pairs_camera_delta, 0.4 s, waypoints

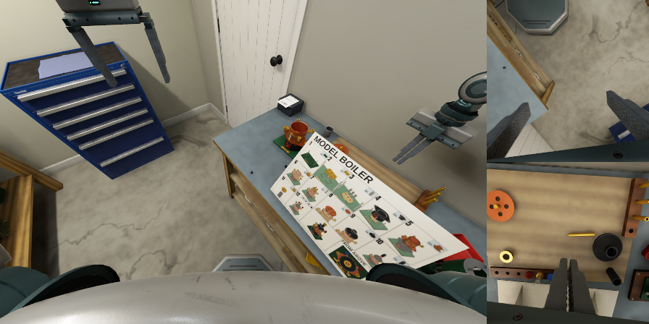R 554 -9 575, -7 64 76, 52 68 -52, 4. L -278 -223 435, 0 60 80, -99 13 -10, 128. Base. Camera 659, 0 -59 -80

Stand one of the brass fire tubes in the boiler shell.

R: position x=+1 y=+18 z=+31 rotation rx=-9.0 ry=-12.0 rz=-25.4 grip=+5 | L: position x=+0 y=+0 z=+0 | base forward=+0 left=+0 turn_left=+0.0
